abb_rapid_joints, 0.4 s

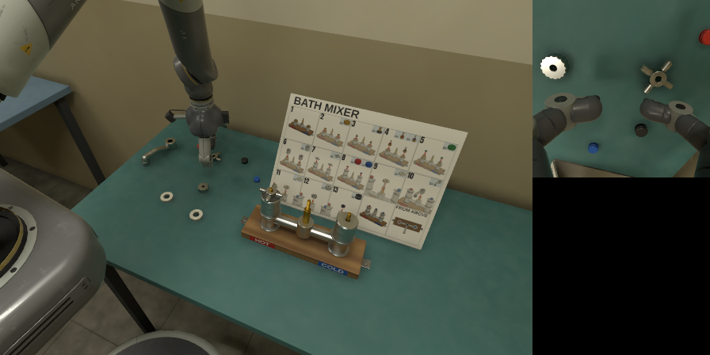R joints 4 54 20 102 -42 30 2, 602 117 72, 6 4 -100, 87 48 7, 36, tips 0 -31 158, 30 125 157, 0 29 160, -30 124 157. Torso joints 907. Camera 72 -367 661, 62 34 -70, 49 -87 1
MoveAbsJ [4.3,53.7,19.8,102.3,-41.8,30.0,1.6], vmax, fine, tool0;
g_MoveTo 36.1;
Set_thumb [0.0,-30.8,157.7];
Set_index [30.3,124.5,156.6];
Set_middle [0.0,28.6,160.4];
Set_ring [-30.3,124.5,157.2];
Set_torso [907.4];

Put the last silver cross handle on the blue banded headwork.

MoveAbsJ [4.1,61.7,23.4,90.5,-45.4,36.1,-13.0], vmax, fine, tool0;
g_MoveTo 36.2;
Set_thumb [0.0,-30.8,157.8];
Set_index [30.3,124.1,157.0];
Set_middle [0.0,28.1,160.2];
Set_ring [-30.3,124.8,157.4];
